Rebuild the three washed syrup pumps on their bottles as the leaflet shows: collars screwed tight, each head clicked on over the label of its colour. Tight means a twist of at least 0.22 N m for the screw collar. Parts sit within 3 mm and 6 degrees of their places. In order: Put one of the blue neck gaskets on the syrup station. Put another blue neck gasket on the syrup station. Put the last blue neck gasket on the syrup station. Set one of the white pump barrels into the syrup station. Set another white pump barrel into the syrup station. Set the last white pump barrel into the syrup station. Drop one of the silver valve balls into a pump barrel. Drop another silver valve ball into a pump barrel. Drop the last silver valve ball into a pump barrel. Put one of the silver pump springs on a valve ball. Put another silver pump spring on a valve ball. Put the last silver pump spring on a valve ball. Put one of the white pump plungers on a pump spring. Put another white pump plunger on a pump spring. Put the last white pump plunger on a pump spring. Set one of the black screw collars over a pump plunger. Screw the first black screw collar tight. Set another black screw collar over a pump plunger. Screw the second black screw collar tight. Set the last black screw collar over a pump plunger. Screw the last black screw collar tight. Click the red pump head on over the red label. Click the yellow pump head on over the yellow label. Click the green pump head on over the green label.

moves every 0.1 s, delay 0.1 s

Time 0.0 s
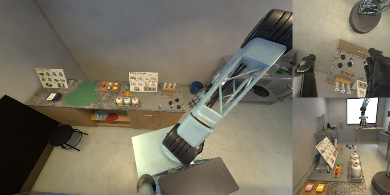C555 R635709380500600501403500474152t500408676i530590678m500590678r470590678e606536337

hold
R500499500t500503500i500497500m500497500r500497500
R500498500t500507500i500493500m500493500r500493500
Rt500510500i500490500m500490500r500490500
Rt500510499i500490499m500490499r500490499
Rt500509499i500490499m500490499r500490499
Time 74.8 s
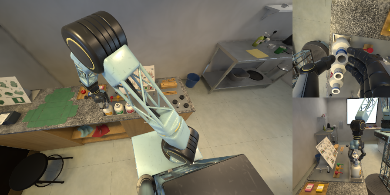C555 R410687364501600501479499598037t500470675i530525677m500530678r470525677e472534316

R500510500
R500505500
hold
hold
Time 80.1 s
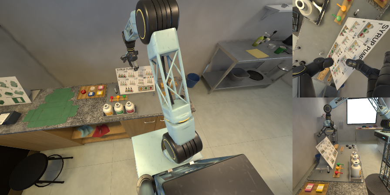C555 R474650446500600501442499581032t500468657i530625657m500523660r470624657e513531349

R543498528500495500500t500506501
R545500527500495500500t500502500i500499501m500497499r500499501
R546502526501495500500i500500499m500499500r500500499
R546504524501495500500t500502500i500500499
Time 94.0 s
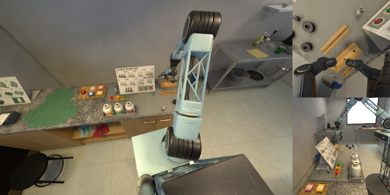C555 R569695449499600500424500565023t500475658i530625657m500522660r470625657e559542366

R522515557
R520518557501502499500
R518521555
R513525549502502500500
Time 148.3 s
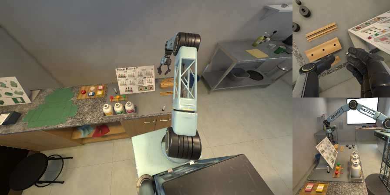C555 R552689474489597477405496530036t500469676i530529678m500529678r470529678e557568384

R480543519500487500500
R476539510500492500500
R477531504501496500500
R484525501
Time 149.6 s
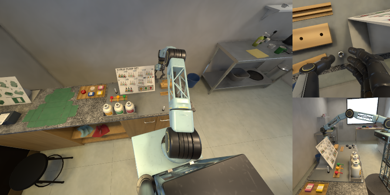C555 R541713481492597475401495513036t500469676i530529678m500529678r470529678e550594395

hold
R499504497
R499509495
R499516495
R499519496
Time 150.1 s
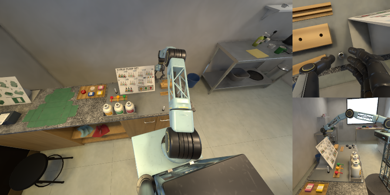C555 R541715480492597475401495513036t500469676i530529678m500529678r470529678e550594395

R500517497
R500512499
R500506500
hold
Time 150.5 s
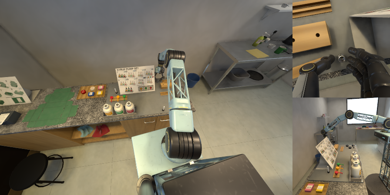C555 R541722479492596475401495513036t500469676i530529678m500529678r470529678e550597396

hold
hold
Rt500502500i500498500m500498500r500498500
Rt500505500i500494500m500494500r500495500
Rt500509500i500491500m500491500r500492500
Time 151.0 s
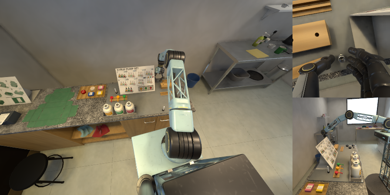C555 R541722479492597475401495513036t500469676i530528678m500529678r470529678e550598396

Rt500511500i500489500m500489500r500490500
Rt500505500i500495500m500494500r500495500
Rt500505500i500495500m500495500r500495500
Rt500502499i500499500m500497499r500500499
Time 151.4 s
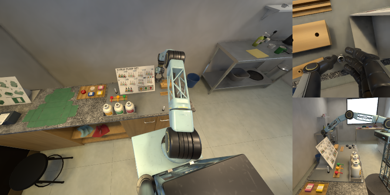C555 R541722479492597475401495513019t500478676i530518678m500520679r470520678e550598396

Rt500505498i500498499m500496498r500499499
R500499500t500505498m500495498r500499499
R500495500t500505498i500498499m500494498r500498500
R502489499
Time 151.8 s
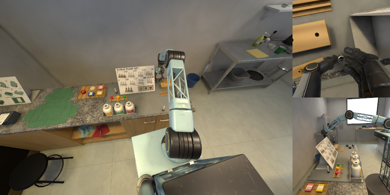C555 R541722479492597475401495513019t500479676i530516678m500521679r470518677e550598396

R509480499
R518473498
R525464496
R527457490
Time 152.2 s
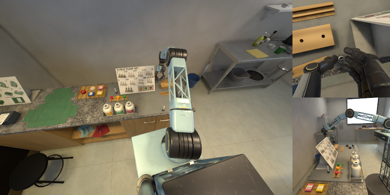C555 R544715479492597476401495513018t500479676i530515677m500521679r470517677e553592394

R523453482
R516453474499499500500
R508456465
R500459459
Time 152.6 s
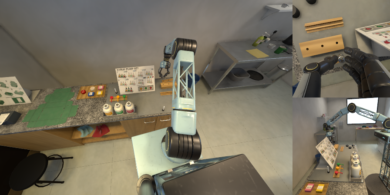C555 R554696472492597476401495513018t500479675i530515677m500521679r470517677e558574387

R490465454
R483470452
R476476452499499500500
R472479453
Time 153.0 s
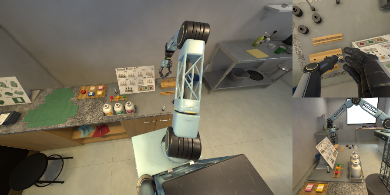C555 R551682453492597476401495512018t500479675i530515677m500521679r470517677e557551374

R468483453
R465486454
R463489456499499500500e480474473
R461490457
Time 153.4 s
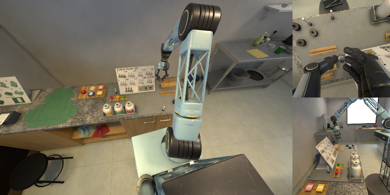C555 R539674433493597476401495512018t500479675i530515677m500521679r470517677e552535360

R458492458
R458493459
R457495461499499500500
R456496462
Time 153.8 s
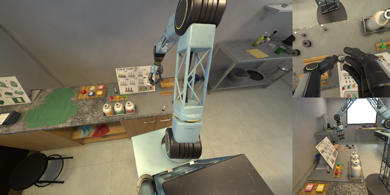C555 R522671416493597476401495511018t500479675i530515677m500521679r470517677e544526349

R454497463
R454498463
R454499465
R453500466499499501500
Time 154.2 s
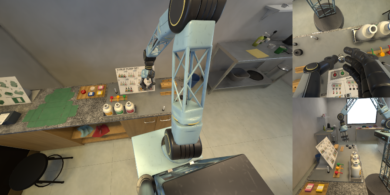C555 R503669400493597475401496510018t500479675i530515677m500521679r470517677e537520341

R452500468
R452501468
R451502469
R450503470500499500500
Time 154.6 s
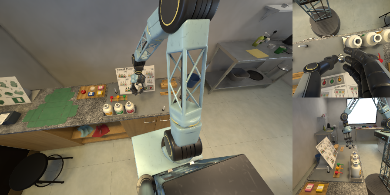C555 R482670385493597475401496509018t500479675i530515677m500521679r470517677e529518336

R449504471
R449504471
R450505473
R451506474
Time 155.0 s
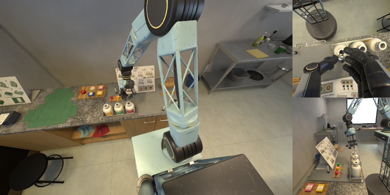C555 R461671373494597475400496508018t500479675i530515677m500521679r470517677e520519334

R454507476
R459507480500499501500
R469508485
R479510489
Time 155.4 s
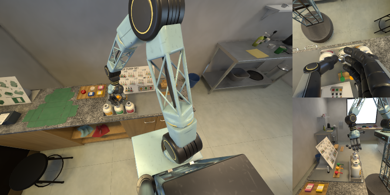C555 R442674363494597474400496508018t500479675i530515677m500521679r470517677e510522335

R490511494
R496510498
R500506499
hold
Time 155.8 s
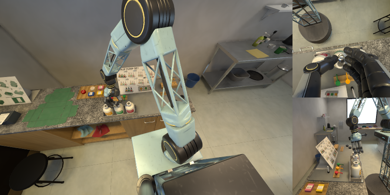C555 R436678360494596474400496507018t500479675i530515677m500521679r470517677e505525336

hold
R501499501
hold
Rt500503499m500493497
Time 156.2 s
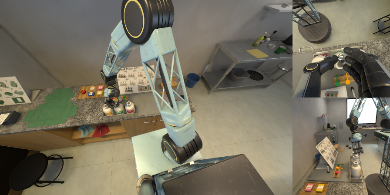C555 R436679359494596474400495507018t500479675i530515677m500521679r470517677e505525337

hold
hold
R500500504e497501499
R501500508
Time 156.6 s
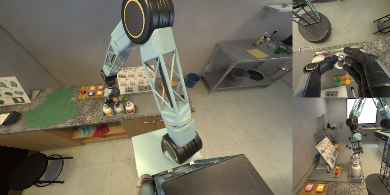C555 R436679360494596474400495507018t500479676i530515677m500520678r470517677e505525337

R501501514
R502503519
R502505519
R501506515
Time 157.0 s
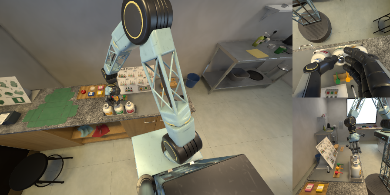C555 R436679365494596474400495507018t500479676i530515677m500520678r470517677e505527339

R501507507
R500508502
R500508500
R500508500
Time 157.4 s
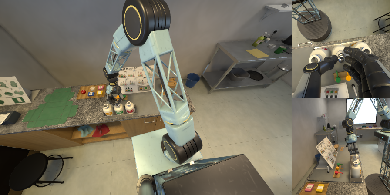C555 R437682369494596474400495507018t500479676i530515677m500520678r470517677e504529342

R500508500
R500506500
R500503500
hold
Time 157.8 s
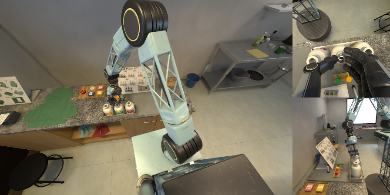C555 R437686369494596474400495507018t500479676i530515677m500520678r470517677e503531344

hold
R500501500m500495499
R500502500t500501500m500498500
R500502500t500499500m500501500
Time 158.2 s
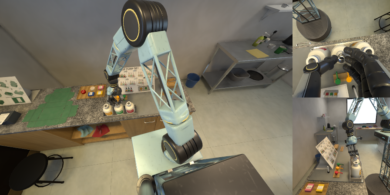C555 R436686369494596474400495507018t500479676i530515677m500520678r470517677e503531344

R501502500i500501500r500501500
Rt500499500i500502500m500501499r500502500
R500499500t500499500
R500494500t500496500i500504500m500503500r500504500
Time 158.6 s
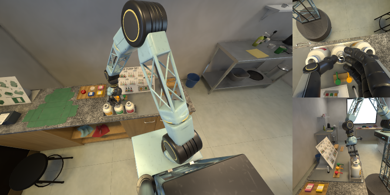C555 R437687369494596474400495507021t500477676i530516677m500522678r470518677e502532344

R499490501500501500500t500493500i500509500m500506500r500508500
R496489510503505500500t500492500i500511501m500507500r500510501
R492491522506509500500m500505500
R485498536508513499500
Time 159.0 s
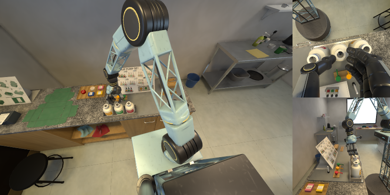C555 R435683372492597477401495512033t500471676i530525678m500528678r470526678e503530342

R480504546510516498500
R477510552511517498500
R476511553511517498500i500501500r500501500
R477513553510517497500
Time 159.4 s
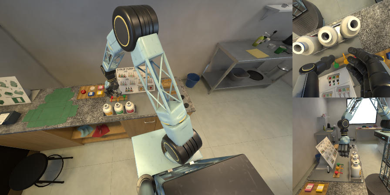C555 R427685392491599492406494534037t500469676i530528678m500529678r470528678e496534342

R477515554510516497500
R478517553510516497500
R479518551510515496500
R482519546509514496500
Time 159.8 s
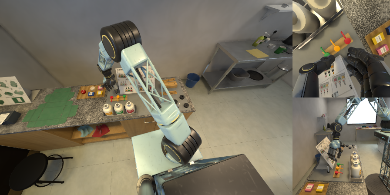C555 R418691414496600506416494554037t500469676i530529678m500529678r470529678e481545345

R486520539508512497500
R493520529506509498500e475528502
R497519519504505499500
R499516509
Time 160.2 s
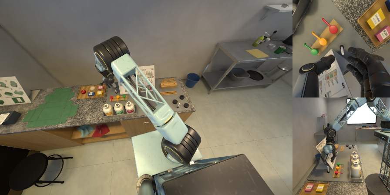C555 R413700429502599514425492566037t500469676i530529678m500529678r470529678e469560347

R500512503
R501506501501500500500
R501502500
R501500500
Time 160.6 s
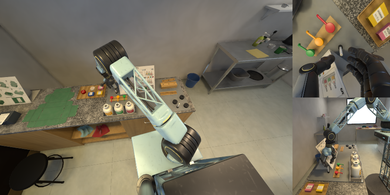C555 R412704431503599516426492566037t500469676i530529678m500529678r470529678e466564349

hold
hold
hold
R501505503500501500500t500502500i500498500m500498500r500498500
R502511505t500505500i500495500m500495500r500495500
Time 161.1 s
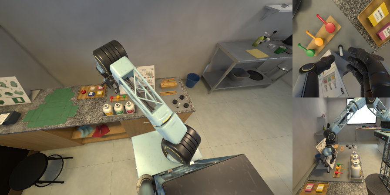C555 R413704431503599516426491566037t500469676i530529678m500529678r470529678e466564348

R502518505t500503499i500498499m500498499r500498499
R501521503t500501500i500499500m500499500r500499500
R500519501t500501500i500499500r500499500
R500513500t500503499i500498500m500498500r500498500
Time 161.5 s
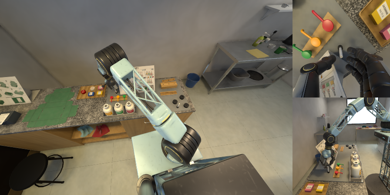C555 R413711433503599515426492567031t500472675i530526678m500526678r470526678e465569351

R500506499t500501500i500499500m500499500r500499500
Rt500501500
Rt500503500i500498500m500499500r500498500
Rt500499500i500500501m500501500r500499500
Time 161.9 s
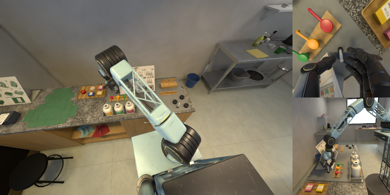C555 R413714433503599516426491567029t500473675i530525678m500525678r470525678e464571352

Rt500502500i500498500m500498500r500498500
Ri500498500m500497500r500498500
Rt500504500i500494499m500495500r500495500
Ri500495500m500495500
Rt500504500i500495500m500495500r500495500
Rt500504500i500496500m500495500r500495500
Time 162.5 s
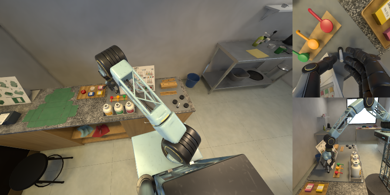C555 R413714433503599516426491567021t500477675i530520678m500521678r470520678e464571352

Ri500495500m500495500r500495500
Rt500504500i500495500m500495500r500495500
Rt500504500i500495500m500495500r500495500
Ri500495500m500495500r500495500
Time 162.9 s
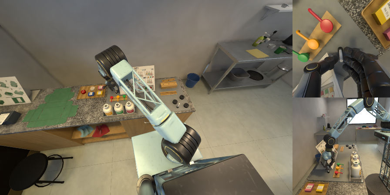C555 R413714433503599516426491567012t500480675i530515678m500515678r470515678e464571352

Rt500501501i500495500m500499500r500495500
Rt500499500i500495500r500495500
Rt500501499i500500499m500498499r500500499
Rt500504498i500500499m500496499r500500499
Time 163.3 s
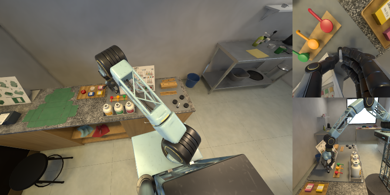C555 R413714433503599516426491567009t500482676i530509678m500514679r470509678e464571352

Rt500506498i500500499r500500499
R500495500m500496499
R500489498
R500482491m500495498
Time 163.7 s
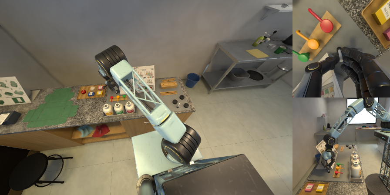C555 R413714433503599516426491567007t500484675i530509677m500514679r470509677e464570351

R499477481500499500500i500499500m500494498r500499500
R498470470
R498467462500499500500
R498465458
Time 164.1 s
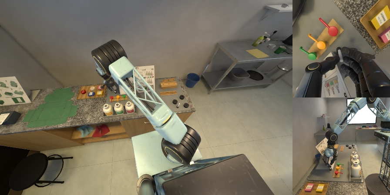C555 R413704425502599516426491566007t500484675i530508677m500514679r470508677e466561345

R500465456500499499500
R500466455499498499500
R500467453499498499500
R500468453
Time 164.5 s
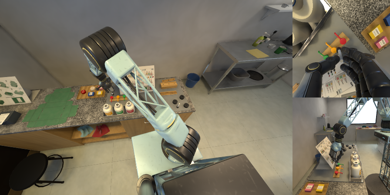C555 R412690407502599517424490565007t500484675i530508677m500514679r470508677e469545331

R500468452499499499500
R500469452499498499500
R501471453
R501475457500498499500
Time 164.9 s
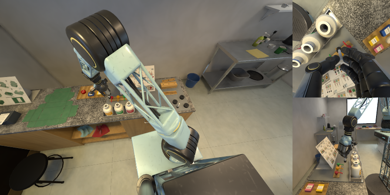C555 R412677387501599516423491563007t500484675i530508677m500514679r470508677e475532317

R501480462
R501490470499499500500
R501500479499499500500
R500506490
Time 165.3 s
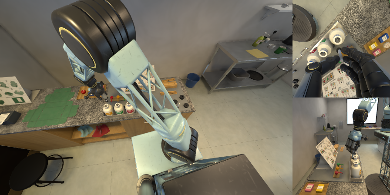C555 R413668371501599517422490561007t500484675i530508677m500514679r470508677e480524306

R499508497
hold
R500502500
hold
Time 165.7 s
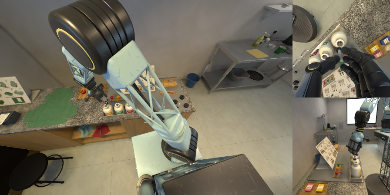C555 R413671368501599516421491561007t500484675i530508677m500514679r470508677e480524305

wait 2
R501500500
hold
R502499500
hold
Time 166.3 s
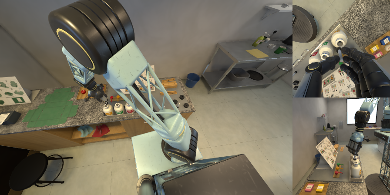C555 R413671368501599516421491561007t500484675i530508677m500514679r470508677e479524305

hold
hold
Rt500503499m500493497
R500500500
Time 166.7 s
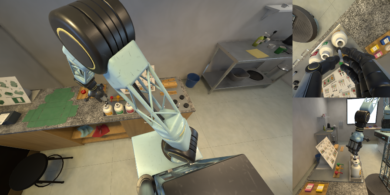C555 R413671368501599516421491561007t500484675i530508677m500514679r470508677e480524305

R499500498501500501500
R497501495502500502500
R495503492503500504500
R493506491503500505500
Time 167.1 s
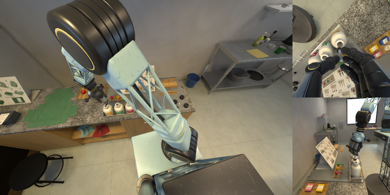C555 R412671367499598518421488561007t500484675i530508677m500514678r470508677e480524304

R496508494
R499510498
R500511500
R500511500
